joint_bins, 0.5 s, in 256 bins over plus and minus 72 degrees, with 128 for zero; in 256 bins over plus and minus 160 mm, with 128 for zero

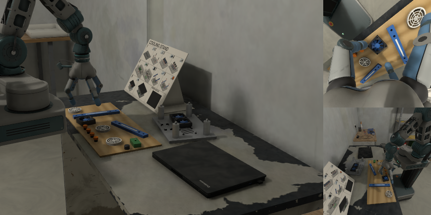R joints -95 90 15 131 0 33 3, 336 191 113, 0 0 -100, 100 4 0, 75, tips 0 -47 158, 124 0 138, 0 47 158, -124 0 138. Torso joints 579. Base. Camera -310 -1392 641, 51 80 -32, 84 -54 1

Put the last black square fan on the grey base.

129 127 143 128 128 113 127 120 128 128 128 128 128 128 128 128 128 128 128 128 125 128 128 128
